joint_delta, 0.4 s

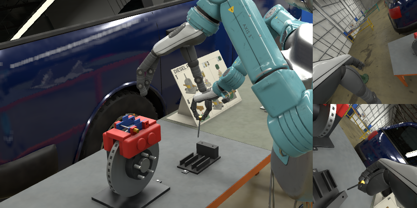R joints 15 95 -58 122 2 -46 99, 353 -491 188, 10 -18 -98, 94 -30 15, 5, tips 15 35 124, 25 55 125, 7 57 125. L joints 102 63 -47 107 83 -110 39, 420 342 608, 0 0 -100, -100 0 0, 96, tips 15 12 123, 21 -106 124, 4 -106 125. Torso joints 410. Base. Camera 377 1236 923, 8 -93 -36, -100 -7 -4

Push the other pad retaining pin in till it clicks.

R476414476539285333465495t502519493i497490496m499490496 B500500500
